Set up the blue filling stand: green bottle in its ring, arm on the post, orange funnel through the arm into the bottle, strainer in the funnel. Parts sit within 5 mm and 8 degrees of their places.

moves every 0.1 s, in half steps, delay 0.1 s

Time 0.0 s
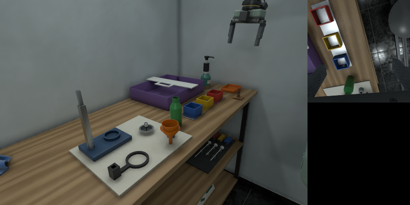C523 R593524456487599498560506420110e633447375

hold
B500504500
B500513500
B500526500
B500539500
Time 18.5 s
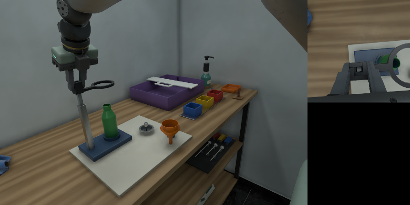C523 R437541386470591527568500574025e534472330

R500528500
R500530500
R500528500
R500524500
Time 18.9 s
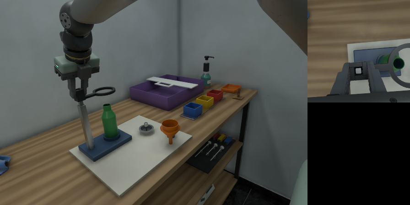C523 R437547386470591527568500574025e533473330

R500518500
R500510500
R500504500
hold
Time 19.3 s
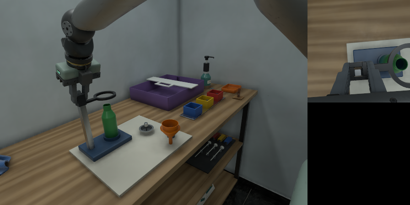C523 R437551386470591527568500574025e532474330

hold
R500502500500500500523
hold
hold
hold
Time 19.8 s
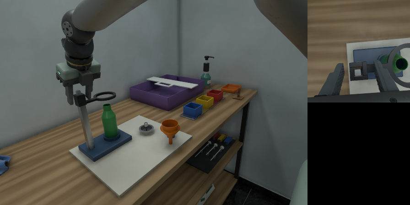C523 R437551386470591527568500574048e532474330

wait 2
R502488496
R507476493
R515462486
R525454480500500500504
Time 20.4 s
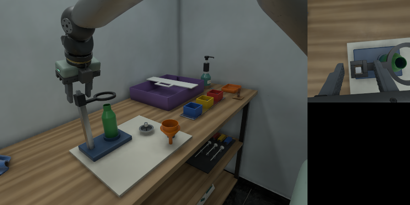C523 R438548386470591527568500574048e534473330

R544456465
R565468453499500498511
R578492444499498498500
R583516444499498498507
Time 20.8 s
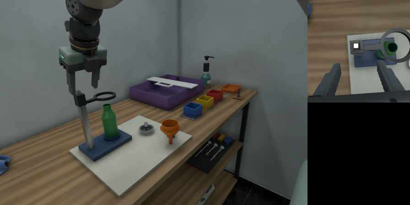C523 R447540378470591527568501574059e544464324

R584530446
R585538454499500498506
R588544476499498498500
R589548496499498498507
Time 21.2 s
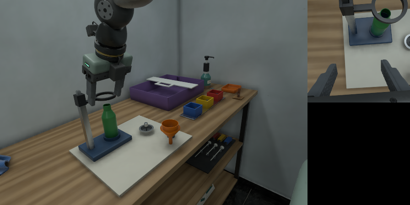C523 R466545367470592526567501574072e560455319

R589548515
R587546531499500498507
R583544543499498498500
R580542549
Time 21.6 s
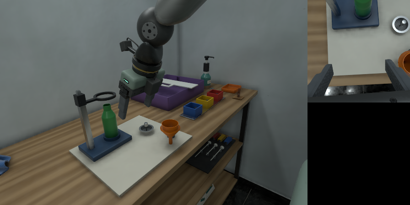C523 R486556369470592526566501575086e570451320

R577540556
R571538557
R561534552501500497500
R550526547
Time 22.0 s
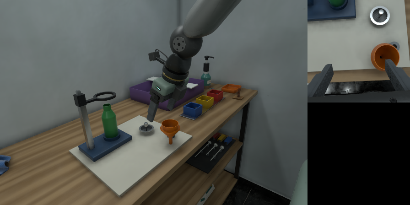C523 R503565381470592525565501576086e574450326

R537520536
R527514528
R517508516
R507506507
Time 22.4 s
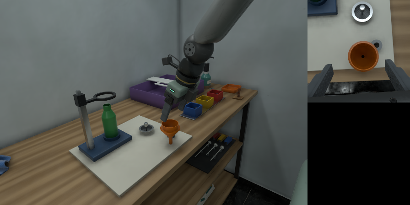C523 R511569389471592525565500576086e574450330

R502502503
hold
hold
R500500500
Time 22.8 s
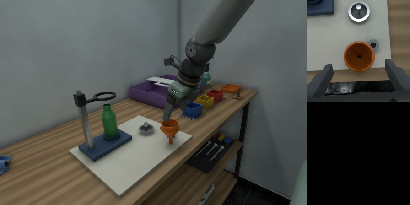C523 R513570390471592525565500576086e574451331

hold
hold
hold
R501500502
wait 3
R497510502
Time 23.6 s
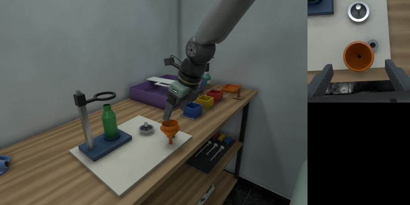C523 R513570390471592525565500576086e574451331

R494522506
R487538510
R484548512
R486544511
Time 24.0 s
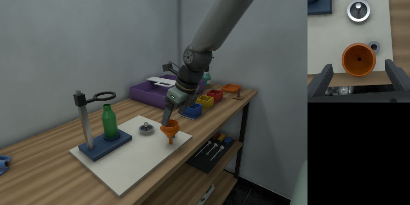C523 R511576392471592525565500576086e570452335

R491532508
R494520506
R496512505
hold
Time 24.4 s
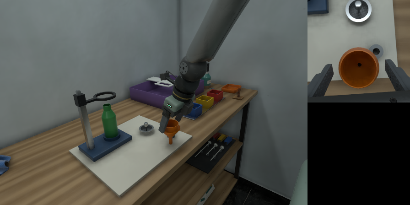C523 R509583394471592525566500576086e564456340

hold
hold
R500500500500498500467
hold
R500500500
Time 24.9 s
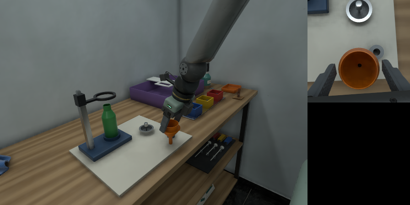C523 R509583394471592525565500576061e564456341

hold
R500494500
R500482500500500500494
R497460499e514486470
R496434500498498501500e527480460
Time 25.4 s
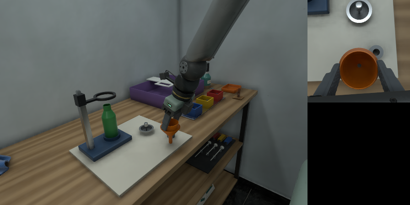C523 R509581394471592525565500576059e565455340

R488414500498496501500e537478458
R479404504500496500500e541482463
R464402506500494500500
R451404509500494500500
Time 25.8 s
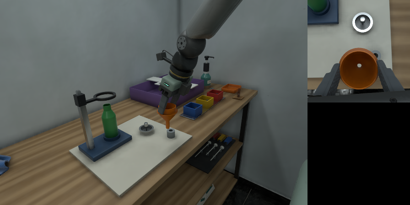C523 R506564394470592524563500578059e572451331

R440412509500492500500
R426422510498492501500
R416434512498492501500
R410444514500492500500
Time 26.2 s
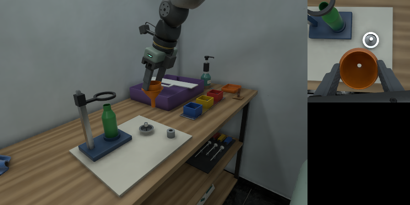C523 R493544396468592522559501581059e573451330

R404452515500492500500
R399458516499494503500
R399468516499494503500
R399478516501494502500
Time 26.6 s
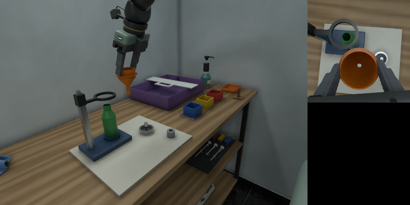C523 R472533399467593519554502584059e560456334

R414502513501496502500
R443536510
R473550505499498503500
R489546502
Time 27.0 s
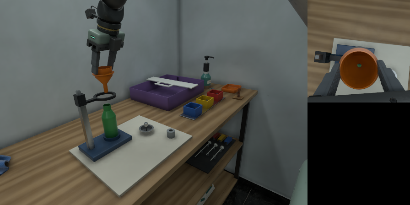C523 R454533402467592518551502586059e546465340

R500534500
R502518499
R500508500
hold
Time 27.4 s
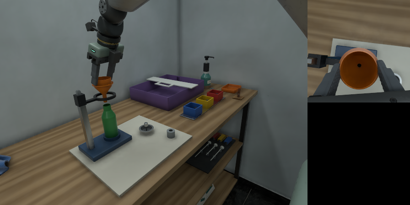C523 R452541402466592518551502586059e545467341

hold
hold
R501510502502500499500
R501522502503500498500
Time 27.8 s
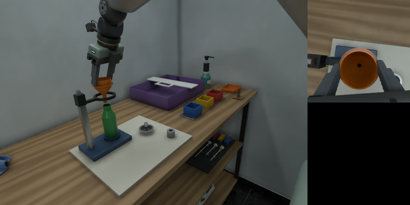C523 R452542402466592518551502586059e545467341

R500530500
R500532500
R502528499
R500522500
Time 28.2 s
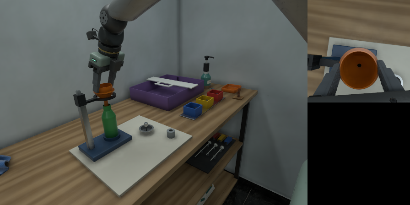C523 R452548403466592519551501586059e543468341

R500514500
R500508500
hold
hold
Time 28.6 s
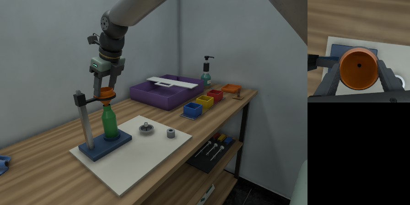C523 R453551402466592519551501586059e542469342

R500500500
hold
R500500500500500500521
hold
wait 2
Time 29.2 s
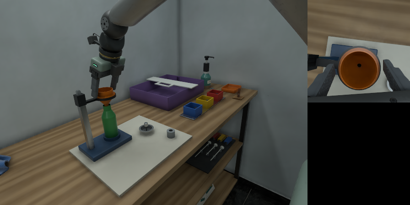C523 R453551402466592519551501586080e542469342

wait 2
R503490498
R511482495
R528478488500502500500
R546484479500504500490
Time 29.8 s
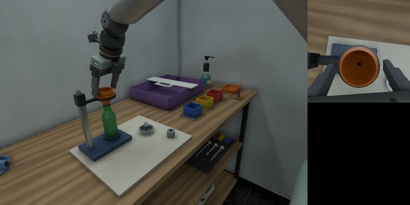C523 R454549402466592519551501586080e544467341

R562510471501506502500e540464466
R571540470501508502490
R574558480500508500500
R575566496500510500490
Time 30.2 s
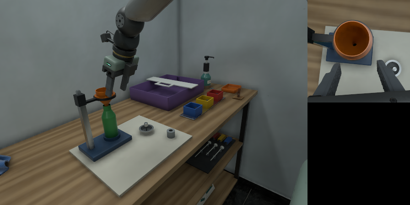C523 R466551396466592521554501584059e552460335

R568568514502512499500
R561568533502512499493
R552564550501510502500
R545558557501508502500
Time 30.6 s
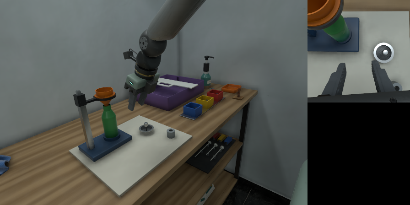C523 R481566399468591525561500579042e555459336

R533552553500506500500
R523546540500506500500
R512536530
R505528520
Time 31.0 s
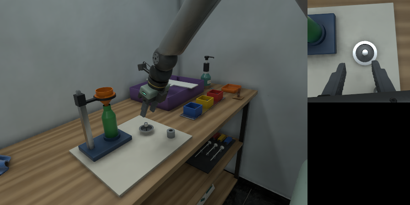C523 R489578410469591527566500576042e553463346

R501518513
R499510503
hold
hold
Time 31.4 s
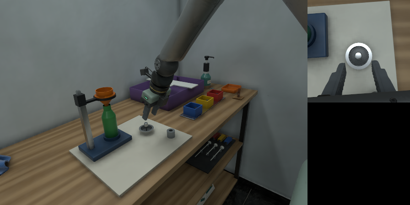C523 R490582413469591527566500575042e552465350

R500500500500502500500
hold
hold
R496510505
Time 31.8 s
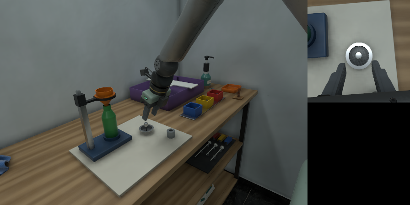C523 R490582413469591527566500575042e552465350

R493522507
R487536513
R483544515
R486544511
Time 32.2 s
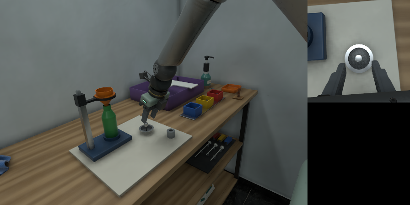C523 R488587415469591527566500575042e549468353

R489532509
R493520507
R496512505
hold
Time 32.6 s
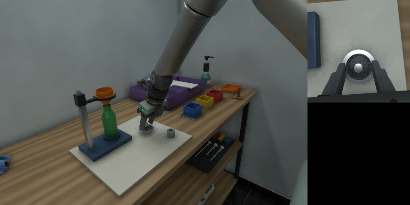C523 R485595417469591527566500575042e545474357

hold
hold
R500500500500500500467
hold
hold
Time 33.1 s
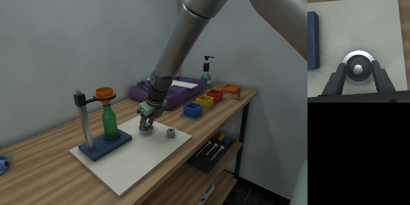C523 R485595417469591527566500575032e545474357

hold
R500494500
R500482500500500500494
R499460498500498500500
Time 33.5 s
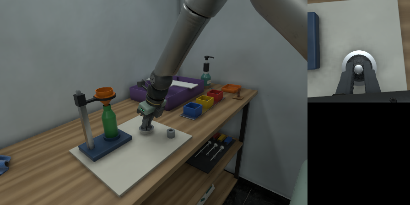C523 R485594417469591527566500575015e545474357

R499436498500496500504
R496414498500496500500
R493402497500494500500
R488396496500492500500
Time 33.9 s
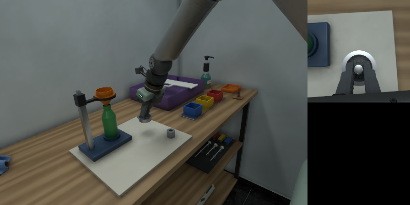C523 R485579417468591526564500577015e550468352

R483394492498492501500
R478396490498492501500
R469400488500492500500
R458406481500492500500
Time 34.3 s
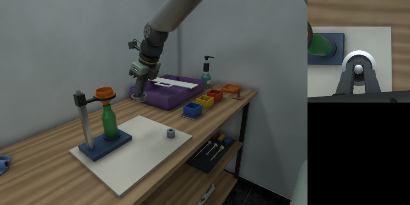C523 R481555415466591524559501581015e557461345

R445414475498492501500
R433426471498492501500
R423442468500492500500
R421460464500492500500
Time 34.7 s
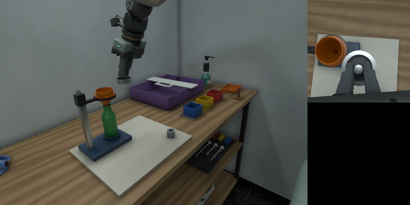C523 R467537409465591521554502584015e556460341

R428480467
R446502477499496503500e464520494
R468520487e475514497
R485524495
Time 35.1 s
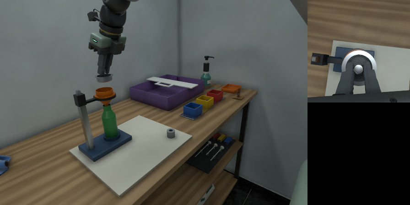C523 R454535403464591519551502586015e548464340

R496518500500500500500
R500510500
hold
hold
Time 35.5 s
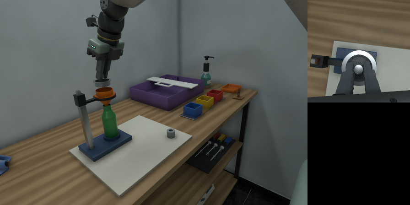C523 R452538403463591519551502586015e546465340

hold
R502508499
R502518499
R500522500
R500522500
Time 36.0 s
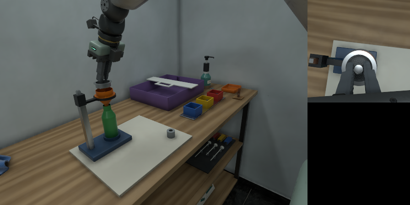C523 R453540402463591519551502586015e546465341

R500522500
R500520500
R500514500
R500506500
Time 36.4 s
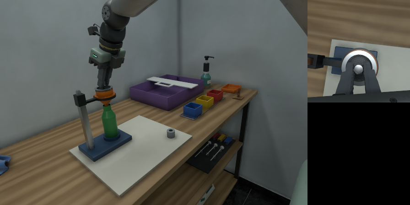C523 R453545402464591519551502586015e545466341

R500502500
hold
hold
R500500500500500500525
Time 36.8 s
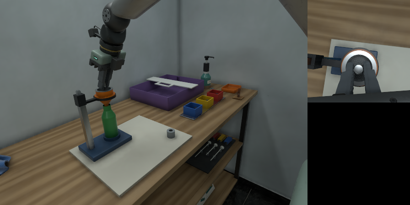C523 R453546403463591519551502586015e545466341

hold
hold
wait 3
R503492498
R508480495500500500510
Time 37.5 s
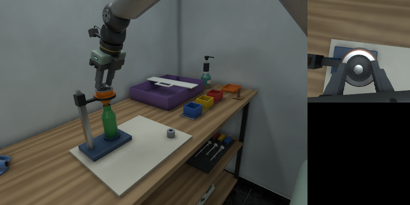C523 R453546403463591519551502586040e545466341

R518464491
R527450486500500500532
R539438480
R550436474500500500508
